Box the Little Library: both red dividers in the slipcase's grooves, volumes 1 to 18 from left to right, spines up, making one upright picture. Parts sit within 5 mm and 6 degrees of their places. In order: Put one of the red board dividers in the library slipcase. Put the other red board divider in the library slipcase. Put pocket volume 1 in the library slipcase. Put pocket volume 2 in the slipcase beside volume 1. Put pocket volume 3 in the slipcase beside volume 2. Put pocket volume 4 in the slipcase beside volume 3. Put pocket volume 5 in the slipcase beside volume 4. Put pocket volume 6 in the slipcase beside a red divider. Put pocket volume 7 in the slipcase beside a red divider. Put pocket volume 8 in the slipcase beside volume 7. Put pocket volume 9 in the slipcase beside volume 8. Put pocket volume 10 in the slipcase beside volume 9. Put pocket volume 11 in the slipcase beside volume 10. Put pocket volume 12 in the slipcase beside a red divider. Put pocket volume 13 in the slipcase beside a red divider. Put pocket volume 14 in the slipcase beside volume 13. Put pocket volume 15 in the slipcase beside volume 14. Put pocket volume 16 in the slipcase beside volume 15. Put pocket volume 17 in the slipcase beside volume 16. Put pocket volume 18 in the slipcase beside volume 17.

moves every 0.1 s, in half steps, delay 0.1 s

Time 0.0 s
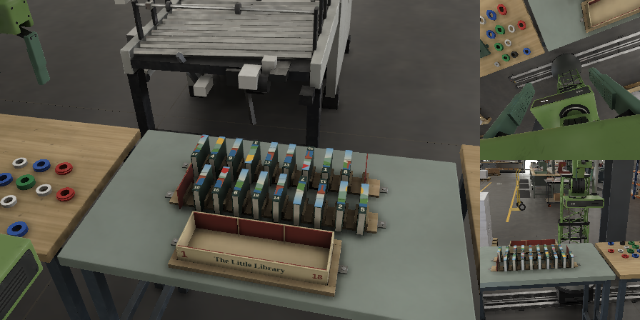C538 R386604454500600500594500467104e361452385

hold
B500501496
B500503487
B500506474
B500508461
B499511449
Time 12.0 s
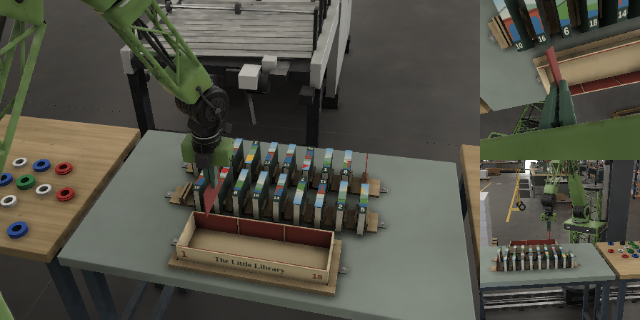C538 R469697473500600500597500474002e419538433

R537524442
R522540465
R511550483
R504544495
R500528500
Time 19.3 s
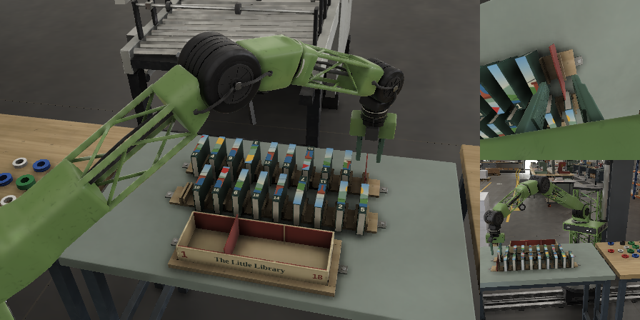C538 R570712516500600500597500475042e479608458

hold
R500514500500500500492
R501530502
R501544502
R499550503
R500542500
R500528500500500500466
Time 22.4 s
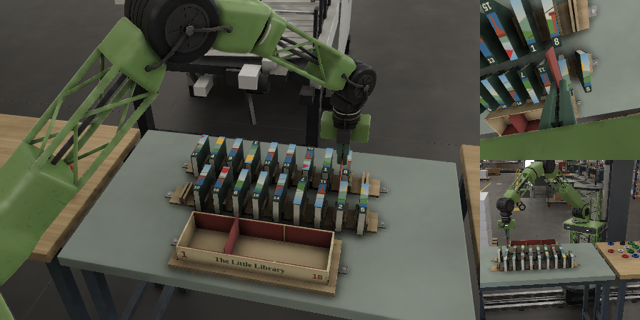C538 R548698494500600500597500475002e463575443

R425498424
R426500426
R426500426
R427498423
R427498423
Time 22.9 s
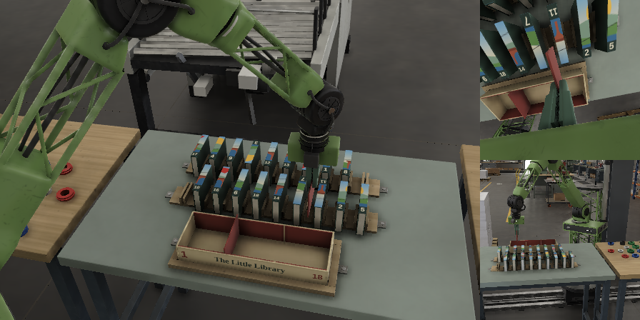C538 R525698471500600500597500475002e451558431

R426500426
R436510435
R447520444
R466540466
R484550486
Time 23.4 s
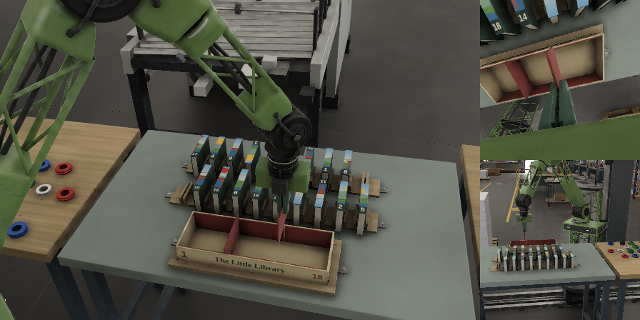C538 R507701453500600500597500475002e442547422

R496546497
R499528498
R499512498
hold
R500500500
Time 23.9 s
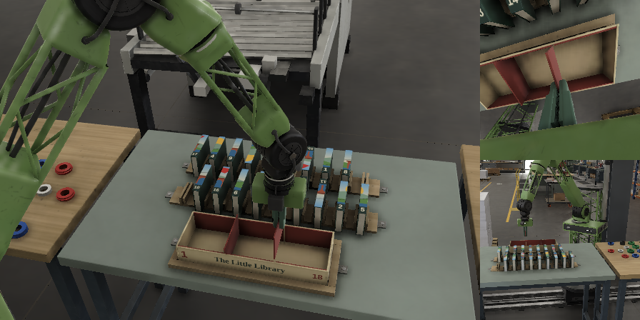C538 R506709452500600500597500475002e447551423

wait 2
R503506501
R504512500
R503512501
R500506500
R498504501
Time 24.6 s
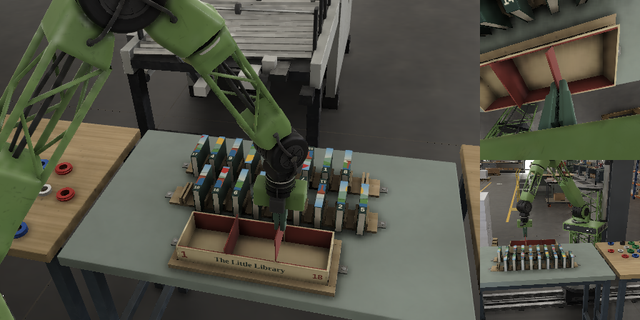C538 R507711452500600500597500475002e448552424

R498504501
hold
R497502499
R497504499
R500504500
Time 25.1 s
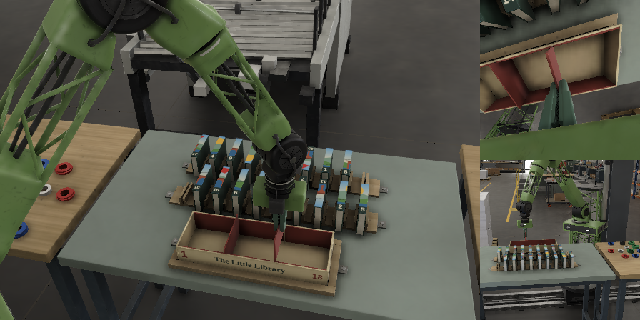C538 R506712453500600500597500475002e449553424

hold
hold
hold
R500510500
R500522500
R500532500
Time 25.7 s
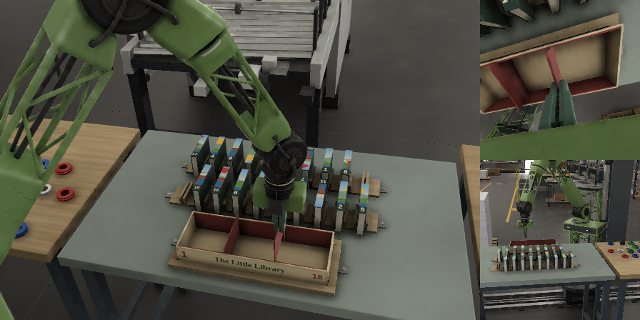C538 R506713453500600500597500475002e449553425

R500538500
R500540500
R500536500
R500528500
R500522500
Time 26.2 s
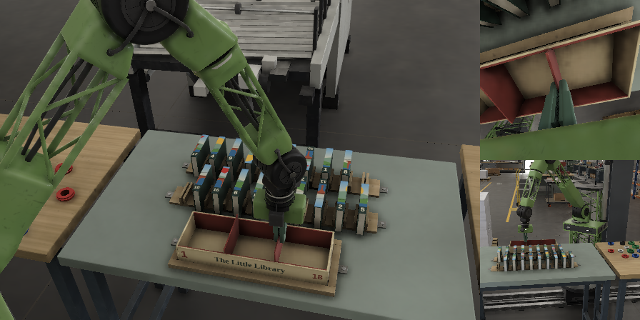C538 R506722453500600500597500475002e455559427

R500516500
R500510500
hold
hold
R500502500500500500518
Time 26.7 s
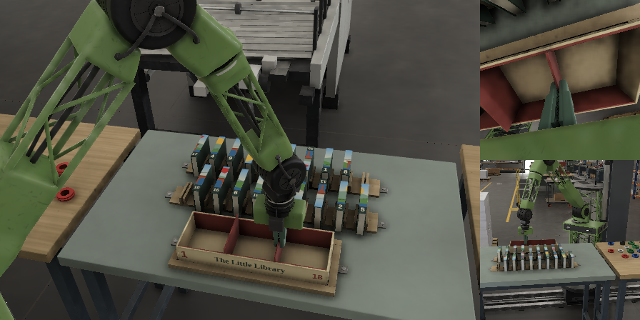C538 R506726453500600500597500475002e456561428

R500500500
hold
hold
hold
R502498499
R502486499
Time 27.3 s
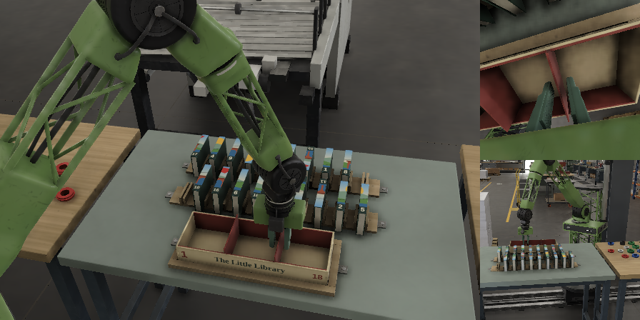C538 R506726453500600500597500475024e456561428

R500468500
R500448504
R506438511500500500518
R517452532
R529476555
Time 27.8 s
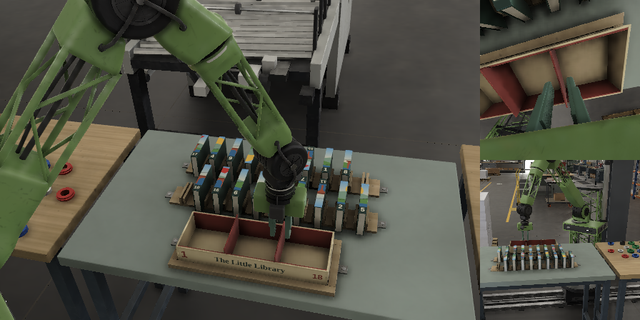C538 R507715454500600500597500475026e451555426

R539494577500500500500
R547498588
R550502593
R551504595
R548502594
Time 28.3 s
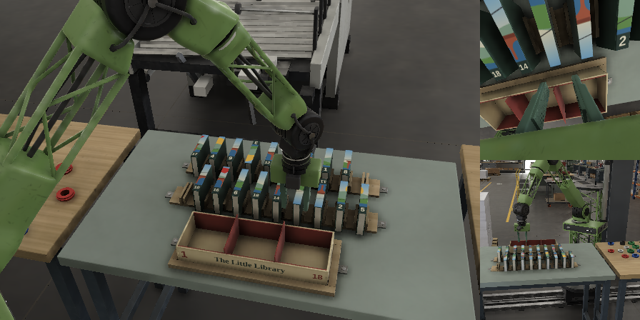C538 R519712474500600500597500475042e453562436

R548502594
R550502593
R550502593
R550504593
R549504592
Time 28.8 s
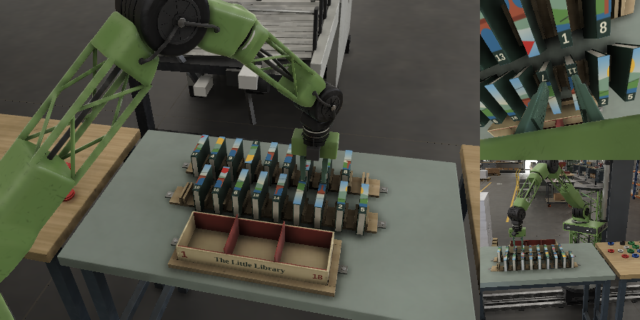C538 R533712501500600500597500475042e459576451

R543502581
R534502568
R526500548
R517502527
R507500512
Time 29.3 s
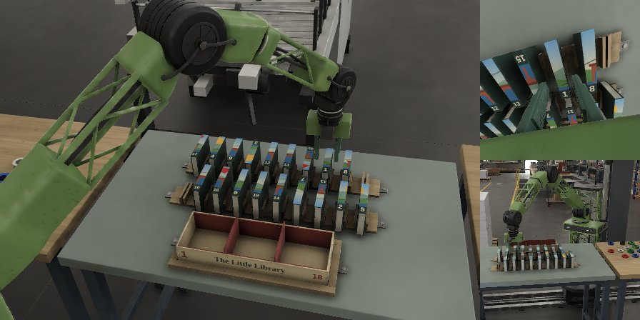C538 R544713521500600500597500475042e464590462

hold
hold
hold
hold
R500512500
R500522500
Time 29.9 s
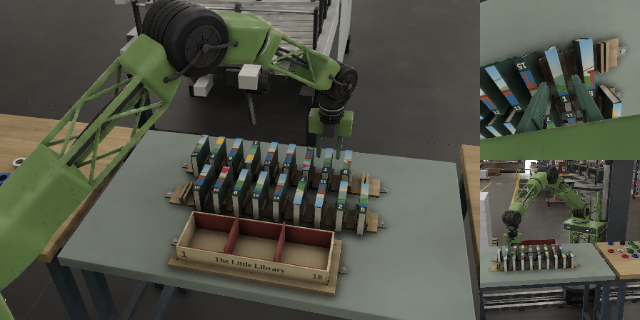C538 R544713523500600500597500475042e464592463

R498524501
R497518499500502500468
R500512500
hold
hold
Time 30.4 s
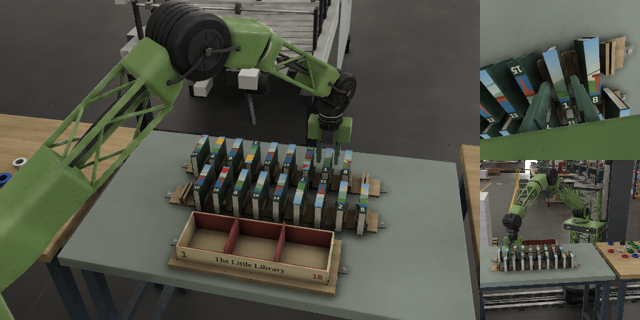C538 R544718523500600500597500474032e466594463

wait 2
R500500500
hold
R500498500
R500486500
R500468500
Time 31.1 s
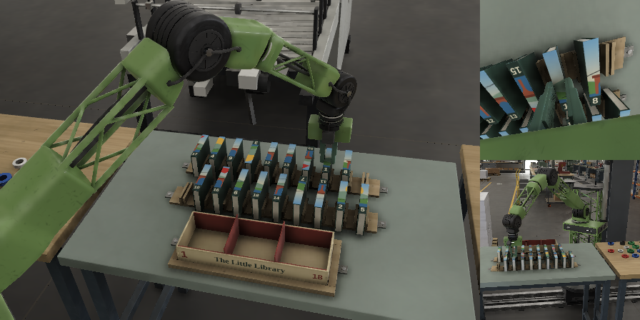C538 R544718523500600500597500474019e466594464

R500440500
R499416498
R496406497
R490412494
R470438482
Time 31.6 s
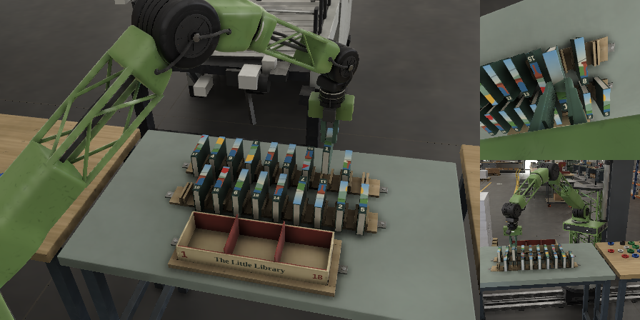C538 R544698522500600500597500474019e461586460

R446464468
R426484456498498501500
R415494448496498502500
R412498445496500502500
R412498445
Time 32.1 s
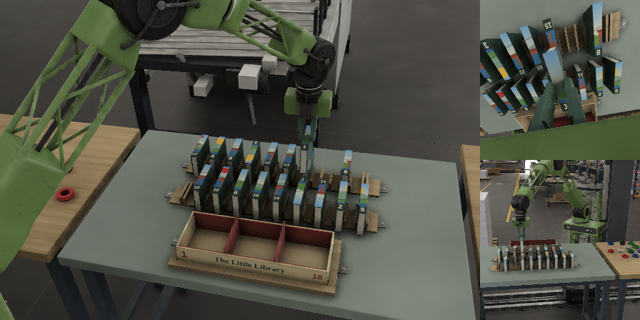C538 R526691511500600499597500475019e449568453

R411498443498500501500
R411498443496500502500
R412498445
R412500445496500502500
R411498443
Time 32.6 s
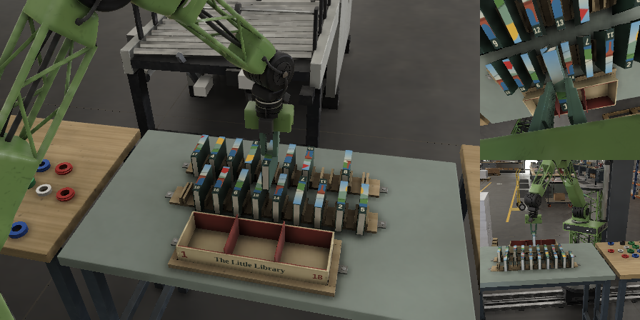C538 R501691496500600497597500474019e435552445

R410498446
R410498446496500502500
R412500445
R412500445
R412498445498500501500
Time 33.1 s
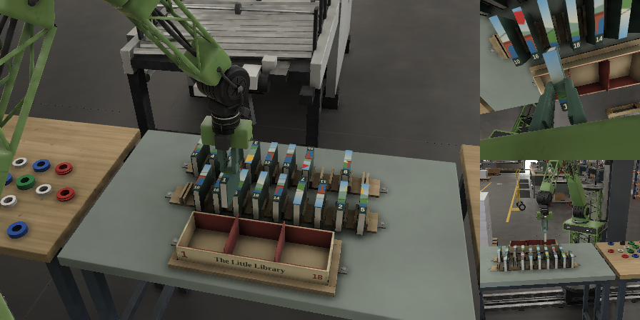C538 R475691481499600495597500475019e421540437

R414498446496500502500
R419502450496500502500
R435512460
R455522472498500501500
R476526485
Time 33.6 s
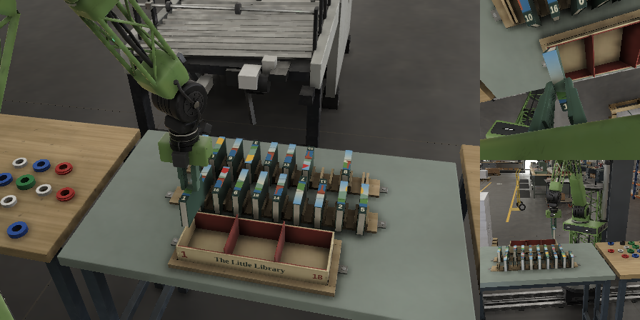C538 R454693468499600494597500475019e409533430

R491522496
R497512499
R500504500
hold
hold
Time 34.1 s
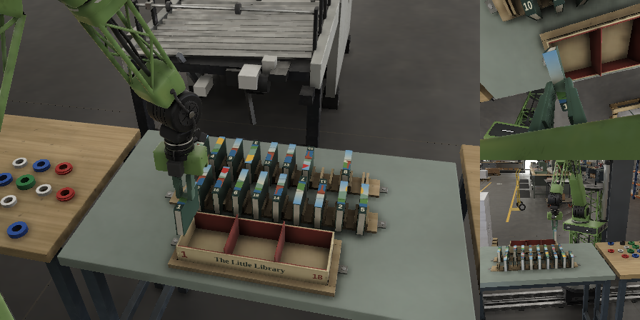C538 R452697467498600493597500474019e410534432

hold
R500508500
R500518500499500498500
R502526499
R500530500
R502530504
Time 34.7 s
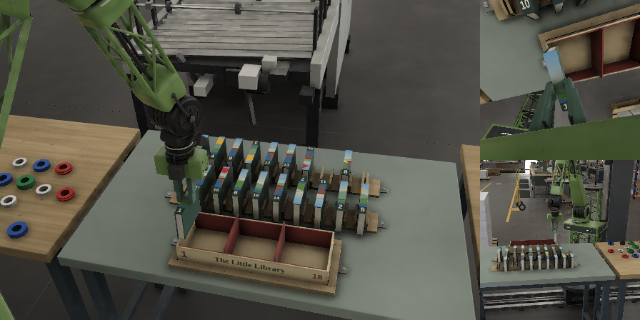C538 R452701467499600493597499475019e413536435

R500526504
R498524501504500498500
R496526497507500496500
R495530496508500498500
R496536497508500498500
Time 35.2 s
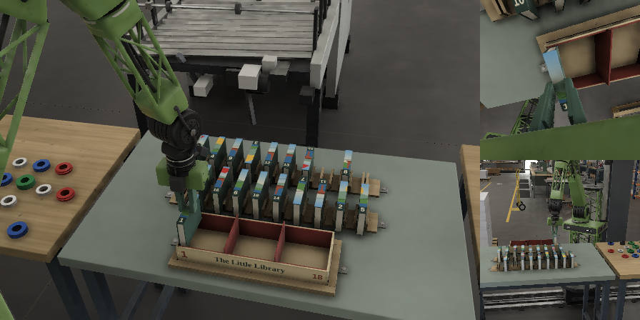C538 R452709467501600495597498474019e417540439

R496538497
R497534499502500499500
R498524501
R499512498
R499502498
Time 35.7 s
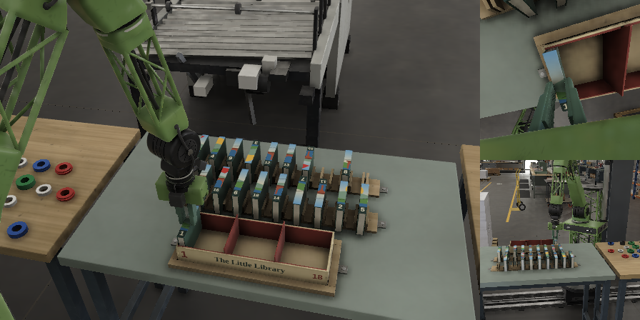C538 R451718467502600499597498474019e423545443

R500500500
hold
hold
R500498500500500500510
R500498500500500500505
hold
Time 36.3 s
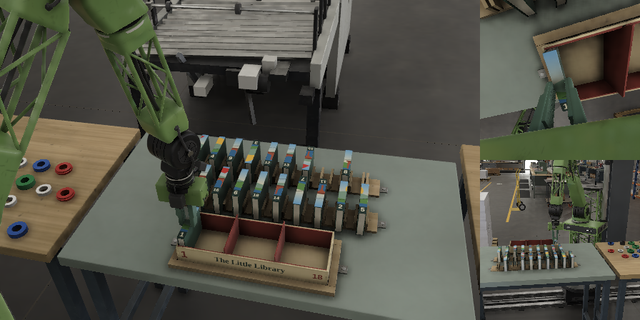C538 R451718467502600499597498474022e424545444

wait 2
R500498500
R500486500
R503472501500500500518
R518468504
R540476508
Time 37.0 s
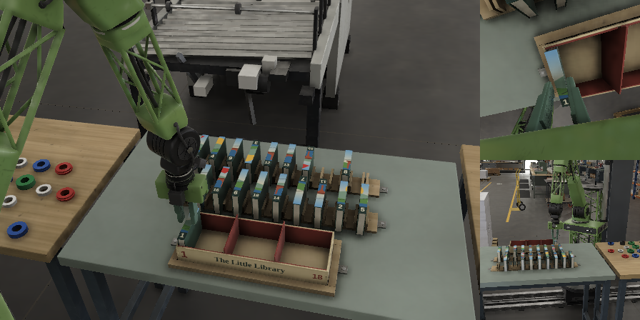C538 R451715467502600499597498474027e421543441

R571488514501500502500
R591498517
R602502520
R604502521
R604502521
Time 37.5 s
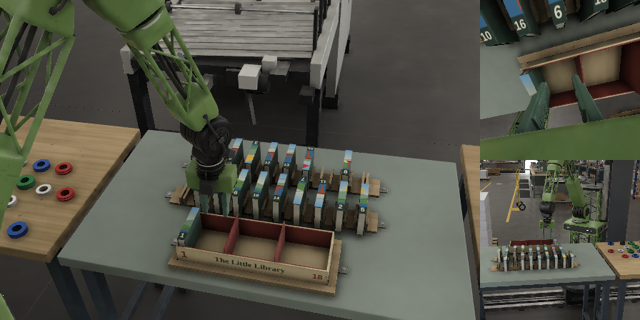C538 R471712471501600500597499474042e429546438

R604502521
R604500521
R604502521
R604504521
R604502521
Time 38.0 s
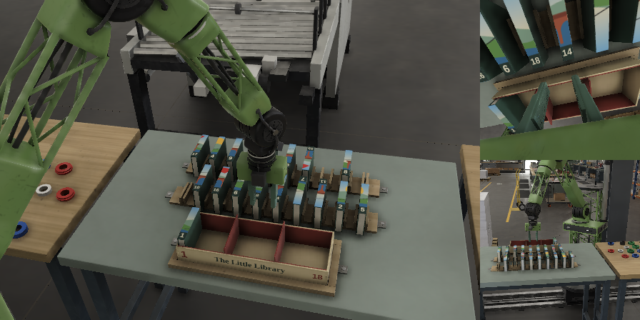C538 R498712476500600500597500475042e444555439

R603502519
R603502519
R603502522
R602502520500500500500
R592502519
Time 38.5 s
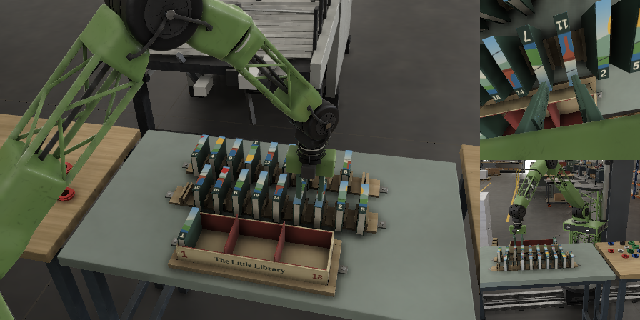C538 R530713482500600500597500475042e458568440

R577502516502500499500
R551500511
R532500505
R514500504
hold
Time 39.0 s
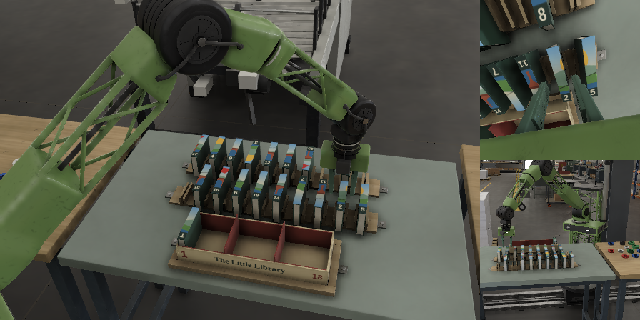C538 R548713485500600500597500475042e468579441

R500498500
hold
hold
hold
R500512500
R498522501
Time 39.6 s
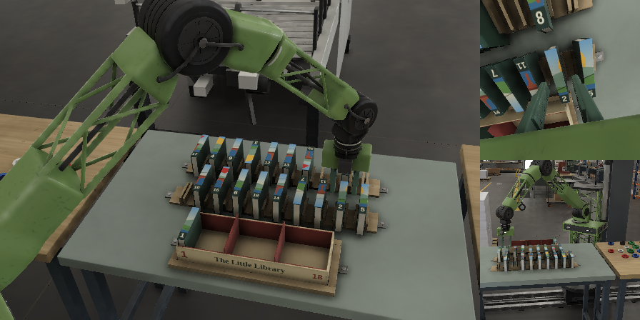C538 R549713485500600500597500475042e468579441

R498524501
R500520500500500500468
R501514502
hold
R500500500
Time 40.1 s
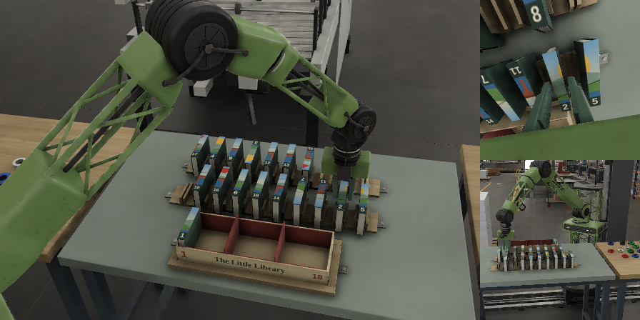C538 R549718486500600500597500475022e470582442

hold
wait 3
R500498500
R500486500
R500468500
R500442500
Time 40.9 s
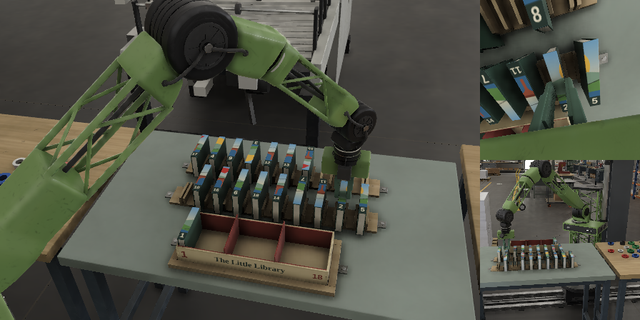C538 R549717485500600500597500475019e469581442

R500420500
R497406499
R489412497
R467436493
R443462487498500501500
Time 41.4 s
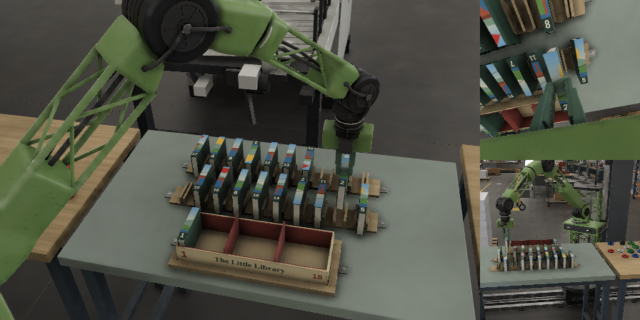C538 R548698485500600500597500475019e462571438

R421482483
R405494480498500501500
R399498477496500502500
R399498477
R399500477496500502500
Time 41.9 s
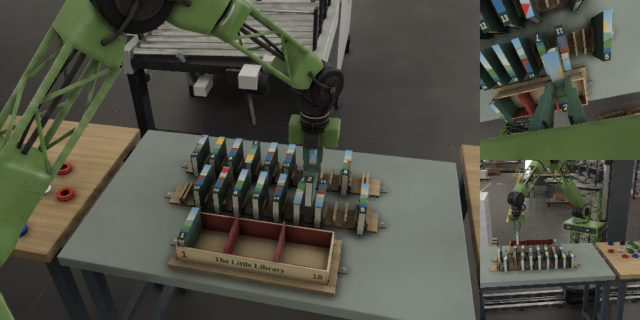C538 R525691481500600499597499475019e447556435

R399498477
R398500480
R399498477496500502500
R399498477
R400500479
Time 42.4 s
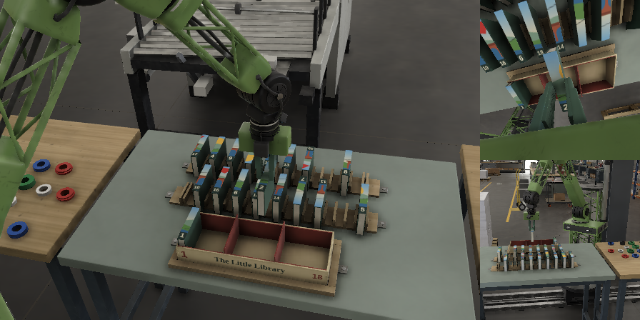C538 R497691475500600496597499474019e431544432

R399498477498500501500
R400498479496500502500
R402498478
R410502480
R428512484498500501500
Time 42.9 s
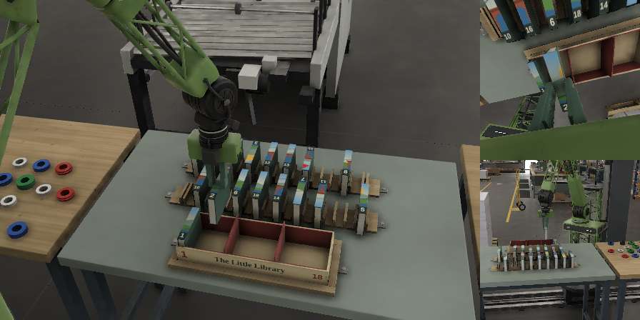C538 R469691469499600494597499475019e416535429

R449524489
R474526494
R489520497499500503500
R498514501
hold
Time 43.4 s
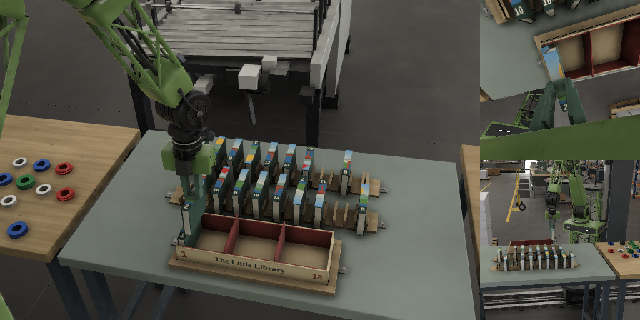C538 R457696466498600494597500474019e413534431

hold
R500498500
hold
hold
R502510499499500498500
R503520501500500496500
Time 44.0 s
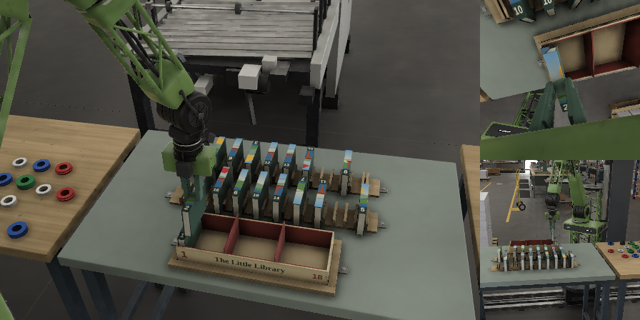C538 R457697466498600493597500474019e413535432

R501528502
R500528500
R501528502
R500526504
R498526501504500498500
